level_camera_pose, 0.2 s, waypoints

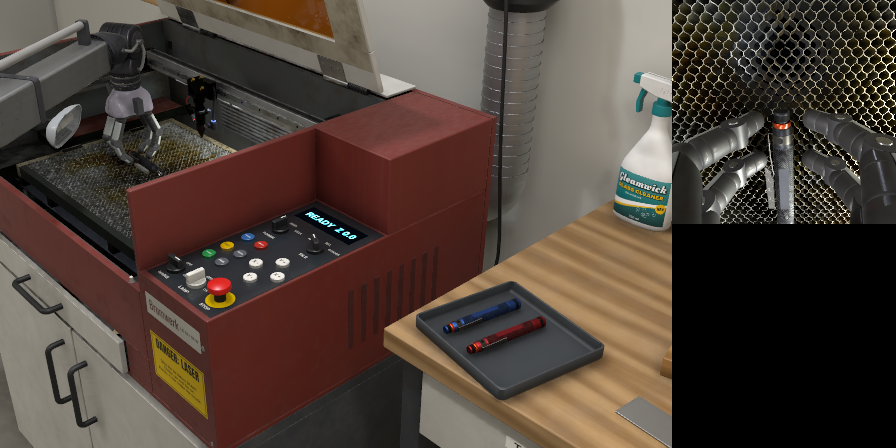R -433 749 1675, 0 100 0, 77 0 63, 30, tips 18 -23 146, 18 23 147, -18 23 147, -18 -23 147. Camera 746, 0 48 88, 100 0 0
R392687669500600500577500563030t500500500i500500500m500500500r500500500

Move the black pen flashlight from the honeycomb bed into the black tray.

R392687669500600500577500563024t500505500i500495500m500495500r500505500
